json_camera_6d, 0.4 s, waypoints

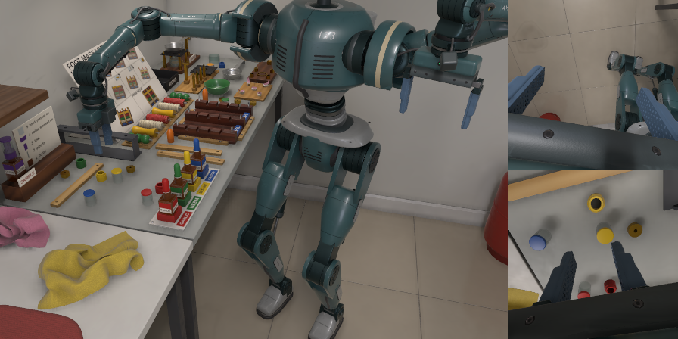R -423 -68 1265, -1 85 53, 27 -51 81, 43. L 354 -110 890, -1 85 53, -82 -31 48, 110. Base. Camera 753, 1 -84 -53
{"right": {"position": [-0.423, -0.068, 1.265], "rotation": [-0.963, -0.149, 0.226, 0.270, -0.513, 0.815], "gripper": 0.043}, "left": {"position": [0.354, -0.110, 0.890], "rotation": [-0.571, 0.434, -0.696, -0.821, -0.311, 0.480], "gripper": 0.110}, "base": [0.000, 0.000, 0.000]}

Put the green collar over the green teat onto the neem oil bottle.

{"right": {"position": [-0.526, -0.085, 1.355], "rotation": [-0.991, 0.064, -0.119, -0.134, -0.532, 0.836], "gripper": 0.043}, "left": {"position": [0.354, -0.110, 0.890], "rotation": [-0.572, 0.434, -0.696, -0.821, -0.310, 0.480], "gripper": 0.110}, "base": [0.000, 0.000, 0.000]}
